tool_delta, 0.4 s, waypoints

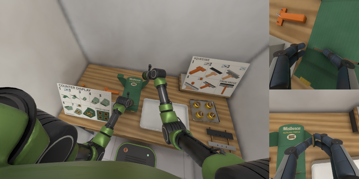R 121 724 571, 19 83 52, 98 -11 -17, 0, tips 0 -8 144, 12 7 146, -12 7 146. L -94 891 425, -35 83 43, 93 37 6, 47, tips 0 33 145, 12 -32 147, -12 -32 147. Base. Head 12 58. Camera 922, 0 85 53, 100 0 0

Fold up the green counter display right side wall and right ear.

R488474520441503460500t500510495i500492497m500492497 L496502504500499501514t500514502i500500500m500500500 B500500500
